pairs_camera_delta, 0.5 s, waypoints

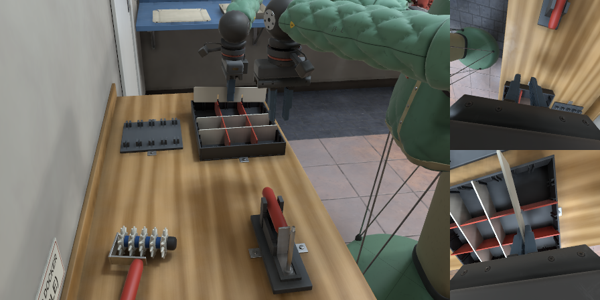R 15 -162 1229, -5 86 51, -14 -51 85, 2. L 118 -78 893, 0 86 52, -99 7 -13, 20. Camera 1436, 1 -86 -52

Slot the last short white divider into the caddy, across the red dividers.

R: position x=+0 y=+12 z=+8 rotation rx=+0.3 ry=-0.3 rz=-0.8 grip=-2 | L: position x=+0 y=+0 z=+0
